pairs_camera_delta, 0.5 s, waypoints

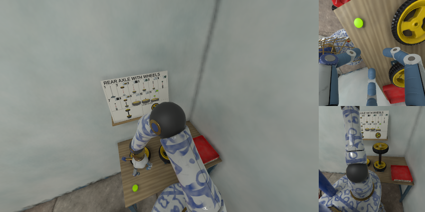R -110 391 711, 0 78 63, 51 -54 67, 52, tips 0 -34 147, 29 17 147, -30 17 147. Base. Camera 1572, 0 -78 -63

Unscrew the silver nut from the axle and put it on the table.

position x=+50 y=-111 z=-38 rotation rx=-0.3 ry=+25.2 rz=+19.7 grip=+1 thumb thumb_x=+0 thumb_y=-1 thumb_z=+0 index index_x=+1 index_y=+0 index_z=+0 middle middle_x=+0 middle_y=+1 middle_z=+0 | base forward=+0 left=+0 turn_left=+0.0
